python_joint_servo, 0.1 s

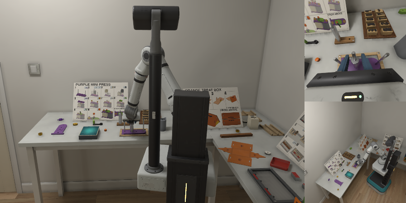R joints -57 31 129 -118 37 -24, 442 376 80, 74 17 -65, 22 -98 0, 37. Torso joints 443. Base. Camera -1060 16 711, 94 14 -30, 15 -99 1
arm.servo_j([-1.003, 0.535, 2.249, -2.054, 0.650, -0.414])
arm.gripper.move(0.037)
torso.move(0.443)
base.move(0.000, 0.000, 0.000)

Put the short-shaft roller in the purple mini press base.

arm.servo_j([-1.003, 0.503, 2.250, -2.019, 0.636, -0.458])
